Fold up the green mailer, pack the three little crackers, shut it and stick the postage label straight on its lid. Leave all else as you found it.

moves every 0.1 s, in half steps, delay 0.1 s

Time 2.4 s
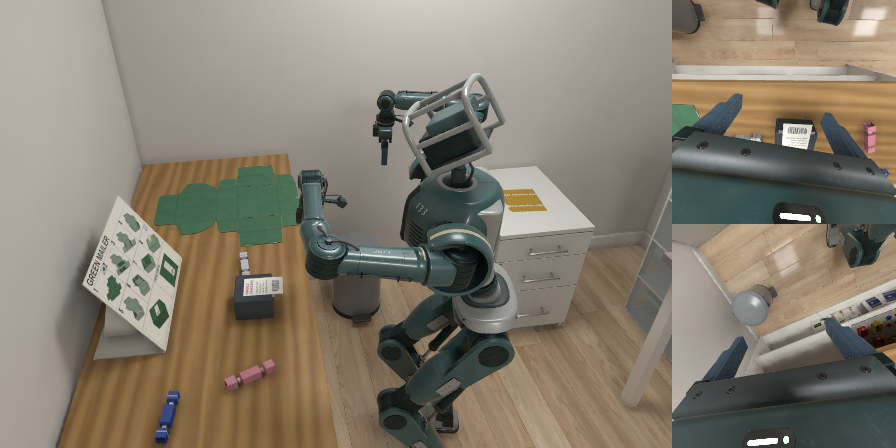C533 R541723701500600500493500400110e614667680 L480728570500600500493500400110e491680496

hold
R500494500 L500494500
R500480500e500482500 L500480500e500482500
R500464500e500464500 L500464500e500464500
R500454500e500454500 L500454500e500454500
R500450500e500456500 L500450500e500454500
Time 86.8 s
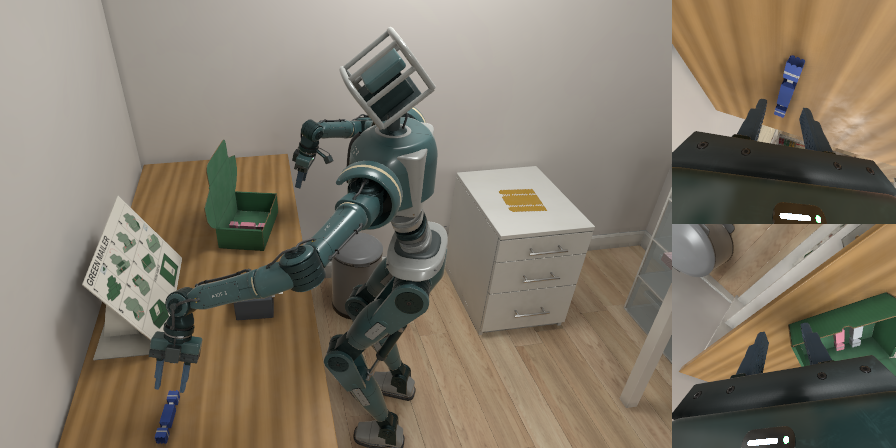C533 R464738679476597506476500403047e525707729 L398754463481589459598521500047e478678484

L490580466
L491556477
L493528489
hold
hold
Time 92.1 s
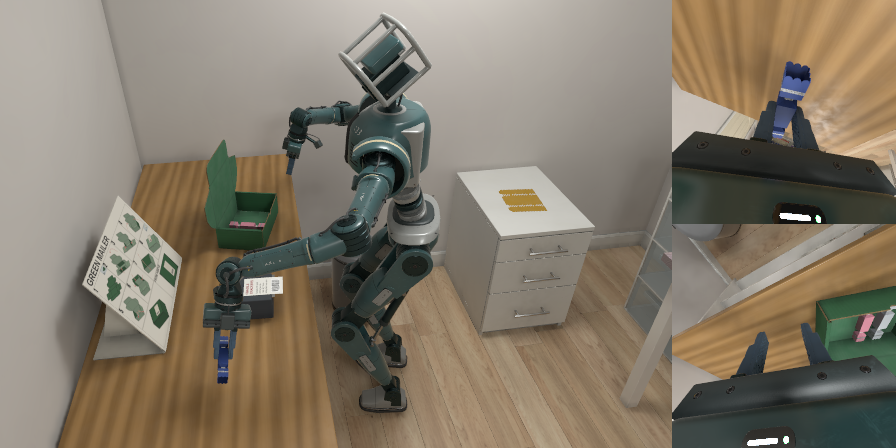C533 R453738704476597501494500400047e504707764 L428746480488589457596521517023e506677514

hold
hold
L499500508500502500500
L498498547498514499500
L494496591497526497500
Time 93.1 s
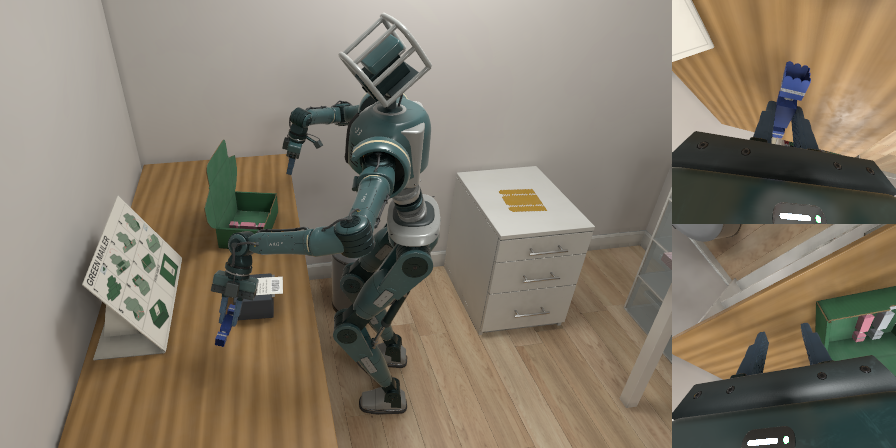C533 R453738704476597501494500400047e505707764 L425745512477588459597518485023e508678513

L493498615499532496500
L492498617497534497500e458496512
L492498617497534497500e453496515
L493496615497532497500e447498521
L495498616497532495500e444500524
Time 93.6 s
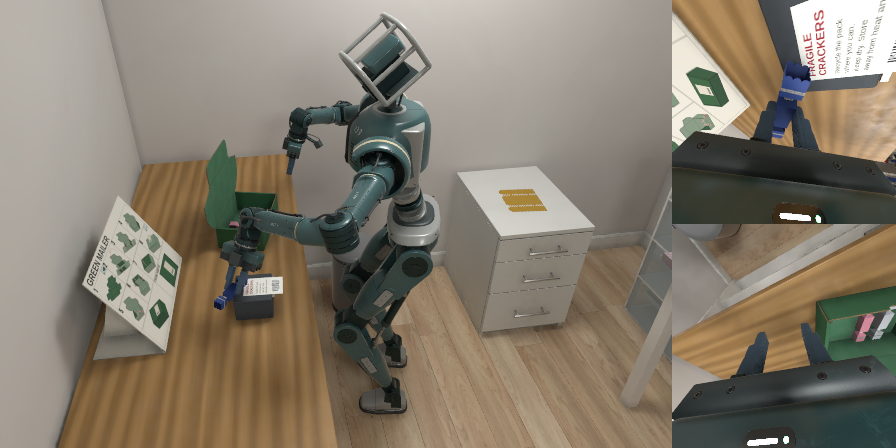C533 R453738704476597501494500400047e505706764 L423744543468588465589514456023e499677516

L494496618499532496500e438496531
L492498617499534497500e436498536
L493498615497534497500e434500542
L495498616497534497500e432498548
L494496618497532497500e433498554
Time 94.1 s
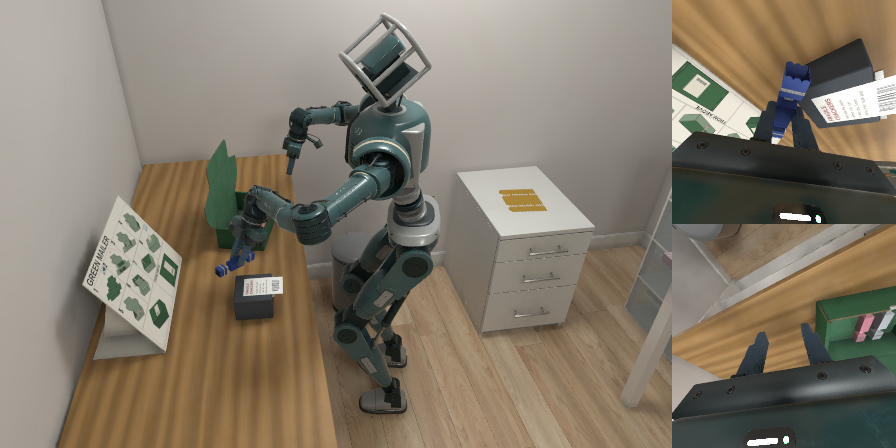C533 R453738704476597501494500400047e504707764 L422743574462589474571510431023e482677525

L494496618497532497500e432498562
L494498618497532497500e435496567
L495498616499534497500
L495496616499534497500
L494496618497532495500
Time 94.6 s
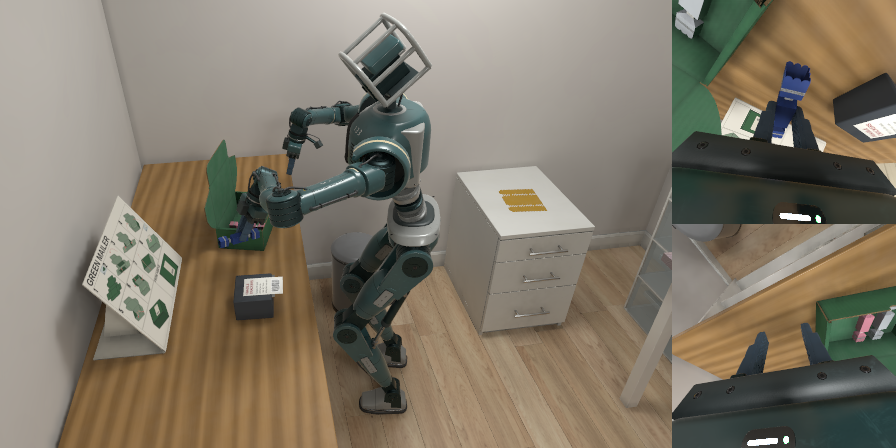C533 R453738704476597501494500400047e504707764 L420743606458589484547506412023e464676542

L496498618497532495500e453496584
L497498616499534497500e463498585
L497498616499534497500e467496586
L497498616499534497500
L497496616497534497500
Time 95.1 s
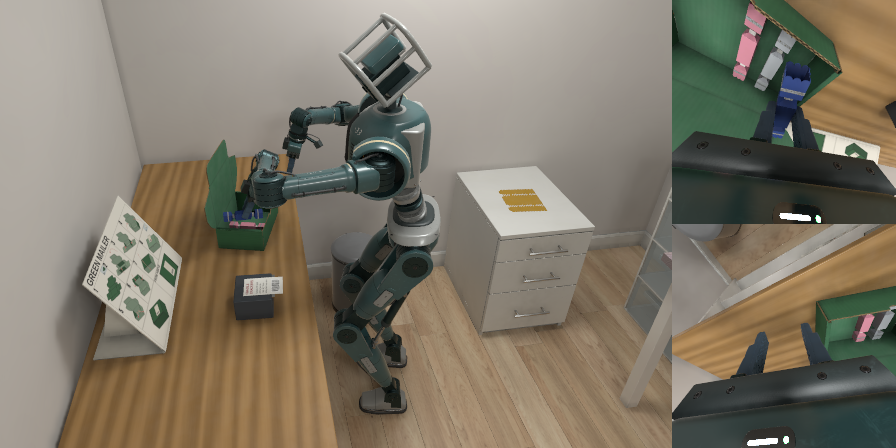C533 R453738704476597501494500400047e504707764 L418742637458590494518503402023e453676565

L497500616497532497500
L496510612499532497500
L498530600499528497500e497514581
L497564562500518500500
L497594522
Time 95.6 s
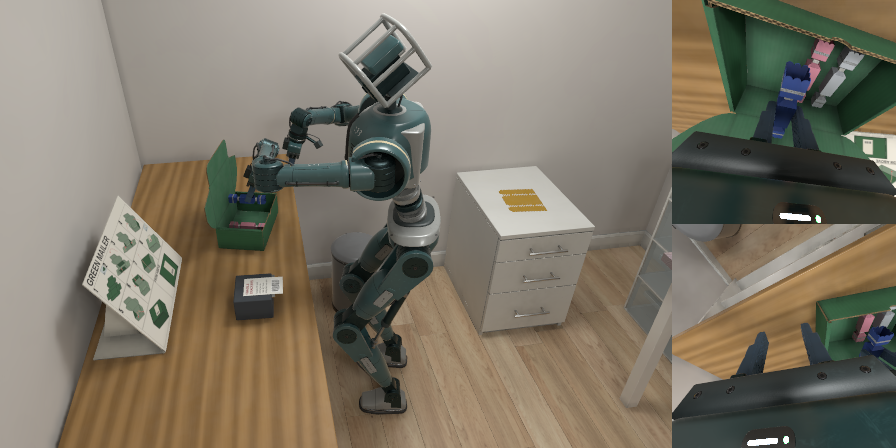C533 R453738704476597501494500400047e504707764 L417746666460592504491500400023e449679590

L498598499
L499584497500500500515
L501558498
L500534500e505514506
L501514498
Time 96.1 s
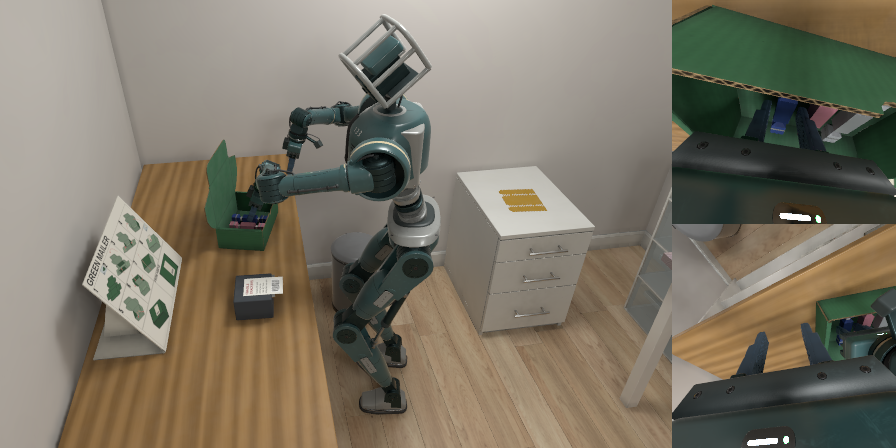C533 R453738704476597501494500400047e504707764 L417767667460592504489499401038e451692595

hold
L501498498
R498498499500496500500 L498486499
R484488499500478500500 L500448500
R466478500500458500497 L501408498
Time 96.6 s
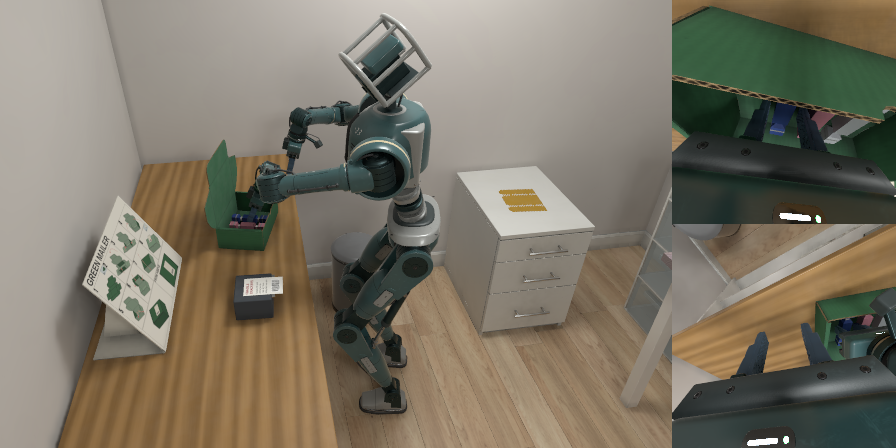C533 R452737704476597501497500400047e504707764 L417766667460592504489500401038e451691595

R456472499501446498500 L498388493500506500500e491436476
R454472498501442498497 L495392482498516499500e493430462
R454472498500440500500 L492412460497532497500
R456470499500440500500 L490434440493548496497
R456468499502442501500 L489452429494556494500
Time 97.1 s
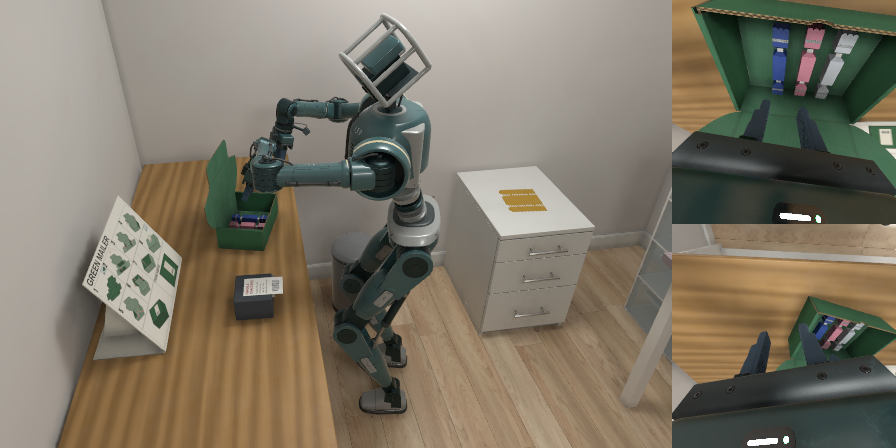C533 R441730704480597489546500411041e499703763 L416740661462592510472499404038e449677585

R456472499502442501497 L489462427494558494500
R456472501502440501500 L488468427493558496500
R456472501500440500497 L488468427491558495500
R458472501500440500500 L489468427491558495500e525484434
R456472501500442500497 L490468426491560495500
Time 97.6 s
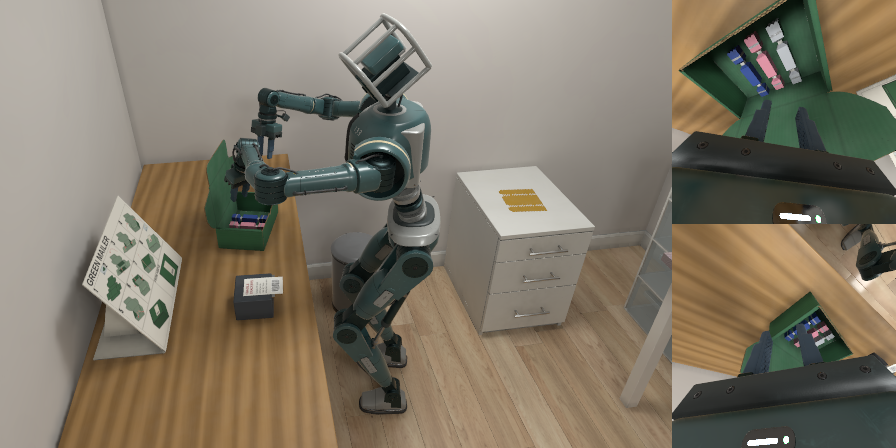C533 R429722704489598481586500448035e491698758 L413730641475595521427496432035e454672562

R444470499502444501500 L488468425493560496500
R427470498502448501500e444454451 L488470425494558494500
R408474494502464501500e438446436 L489470423492558493500
R400480491499484502500 L486468426491560495497
R427490492 L471466434493558496500
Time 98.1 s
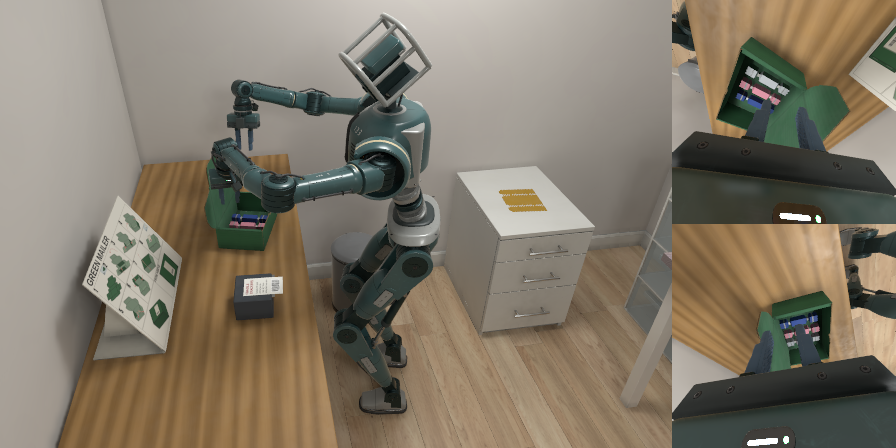C533 R410715703498598479599499488032e477688746 L411721621493597523402498480035e460669549

R461496496501500503500 L447466448493550496500
L421472483494532498500
R495500503 L409480515498514499500
L439492521
R498500499500500500500 L476498509
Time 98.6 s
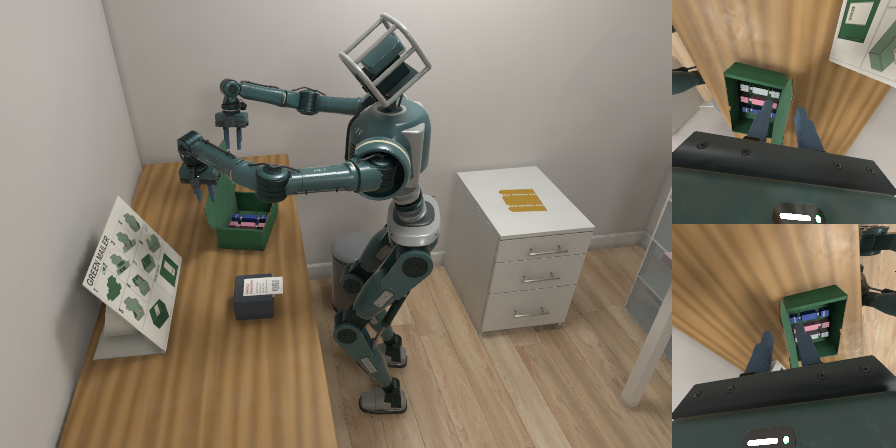C533 R402714703498598479599500489032e471683738 L394714615503598521401501511032e455668560

hold
hold
R499528496500500500495 L499528508499500502495e501504498
R499554489 L500554513
R498562487500502500495 L503562511
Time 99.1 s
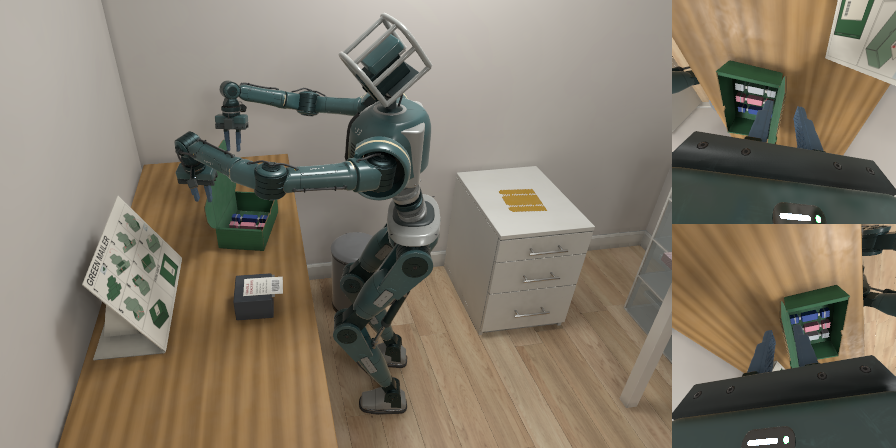C533 R402718702498598479599500489027e471684737 L392717616502598521401500511027e454668563

R498550487 L501550511500500500495
R501528492500500500500 L500528506
R501508498
hold
R500500500500500500495 L501500498500500500495
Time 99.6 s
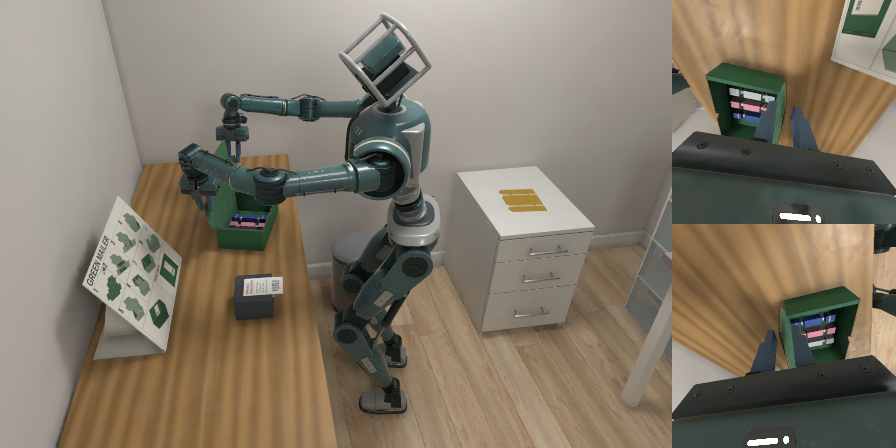C533 R402726700498598479599500489022e472690737 L393726618502598521401500511022e453673564

R500500500
R500500500500500500495 L500500500500500500495
hold
R500500500500500500497 L502500501500500500497
hold
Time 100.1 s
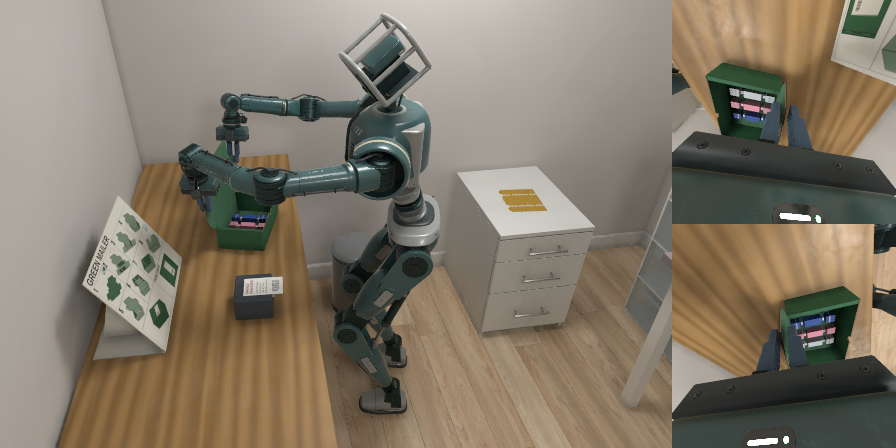C533 R402726700498598479599500489009e472690737 L393726618502598521401500511009e453673564

R500500500500500500497 L500500500500500500497
hold
R500500500500500500497 L500500500500500500497
hold
hold
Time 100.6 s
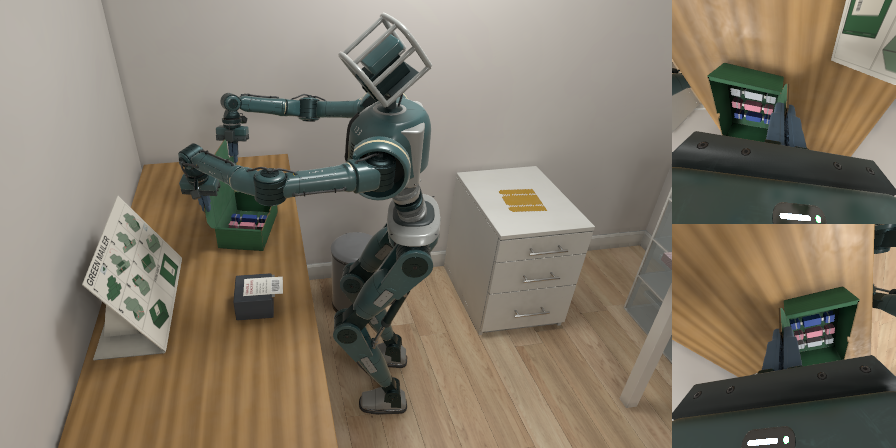C533 R402726700497598479599500489002e472690737 L393726618502598521401500511002e453673564

R511500497500526500504 L510500501500474500504
R525500495501552498500 L523498501500446500500
R530500491500564500500 L530500503500436500500e517488459
R529500488499566502500 L531500508501436503500e518484462
R528502484499566502500 L531500510501436503500e516484469
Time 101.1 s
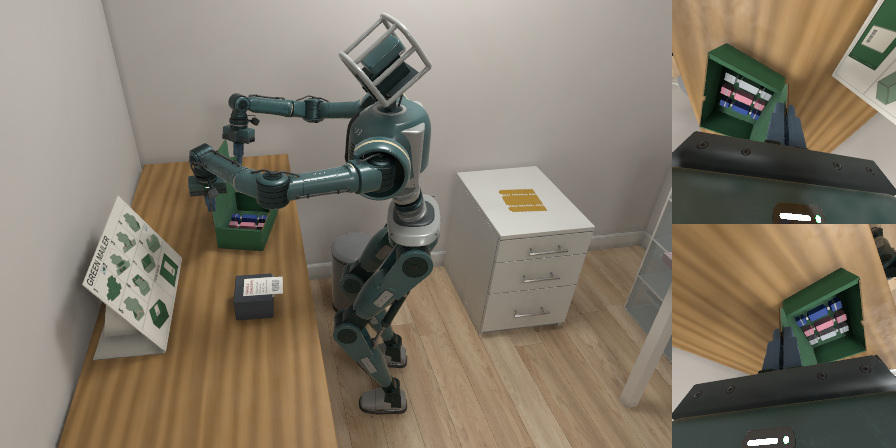C533 R407726698489598482589501454002e475693742 L398726618494598520403499474002e456672558

R527502481499564502500 L531500514503434503500
R526504479499564504500e510510509 L528502517503434503500
R524504476499564504500 L527502519505436506500
R523506474496564507500 L529504522506438508500
R522508471495564509500 L529506522507438511500
